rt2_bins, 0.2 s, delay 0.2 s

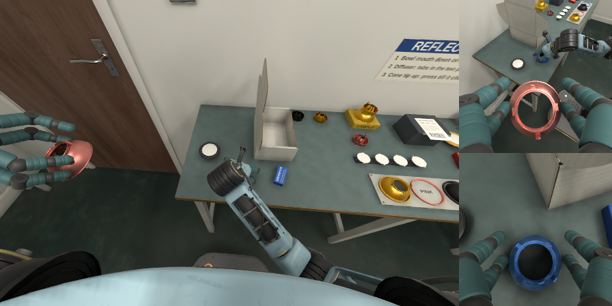R 434 -18 831, 58 -20 -79, -33 -95 1, 74, tips 19 -46 131, 19 45 131, -19 47 131, -19 -47 131. L 283 315 1119, 40 -68 -62, -86 -51 0, 64, tips 19 40 131, 19 -40 131, -19 -42 131, -19 42 131. Base. Camera 124 7 1363, 58 4 -82, 7 -100 0

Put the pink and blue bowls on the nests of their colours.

0 128 128 128 128 128 128 108 128 128 128 128 127 128 128 127 128 128 129 128 128 128 128 128 128 128 108 128 128 128 128 128 128 128 129 128 128 127 128 128 128 128
